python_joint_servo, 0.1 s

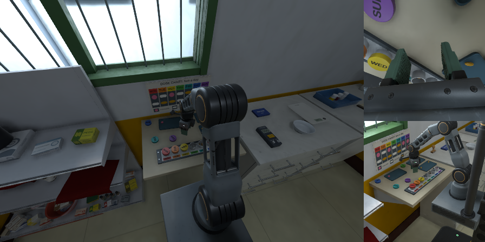R joints 4 21 113 0 46 -55, 471 -31 64, -1 1 -100, 77 -64 -1, 52. Torso joints 480. Base. Camera 16 142 649, 66 -21 -72, -30 -95 0
arm.servo_j([0.077, 0.374, 1.974, 0.008, 0.799, -0.962])
arm.gripper.move(0.052)
torso.move(0.480)
base.move(0.000, 0.000, 0.000)

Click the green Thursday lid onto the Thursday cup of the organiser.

arm.servo_j([0.115, 0.512, 1.756, -0.005, 0.872, -0.703])
arm.gripper.move(0.055)
